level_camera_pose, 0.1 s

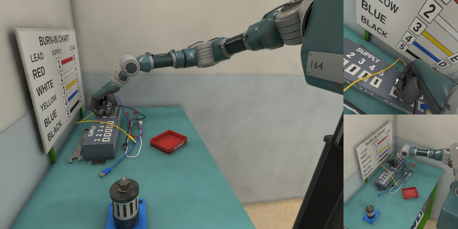R -255 313 705, 0 100 -8, -99 -1 -17, 2, tips 18 34 107, 19 57 108, 7 45 64, -11 42 57, -22 41 51. Base. Camera 1194, 2 39 92, 100 -4 0
R436578426500600492401499483002t500500500i500500500m500500500r500500500l500500500 B500500500

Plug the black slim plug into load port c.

R436579426501600492401499483000t501503498i500497498m500500501l500500501
